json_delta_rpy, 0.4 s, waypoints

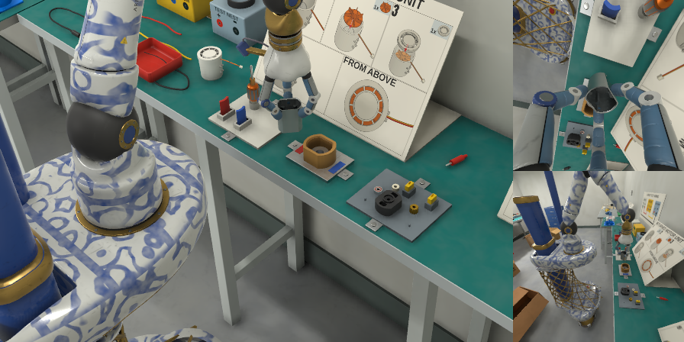R 439 -33 103, 1 0 -100, 98 -21 1, 38, tips 0 -26 146, 25 14 147, -22 13 146. Base. Camera -404 -877 1031, 49 55 -67, 71 -70 -7

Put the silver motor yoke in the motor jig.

{"arm": {"position": {"x": 3.8, "y": -45.6, "z": 7.9}, "rotation": {"roll": 0.2, "pitch": 0.1, "yaw": -33.5}, "grip": 0.16, "thumb": {"thumb_x": 0.0, "thumb_y": 11.5, "thumb_z": -4.6}, "index": {"index_x": -18.1, "index_y": -11.0, "index_z": -8.0}, "middle": {"middle_x": 15.4, "middle_y": -7.3, "middle_z": -6.7}}, "base": {"forward": 0.2, "left": -0.1, "turn_left": 0.0}}
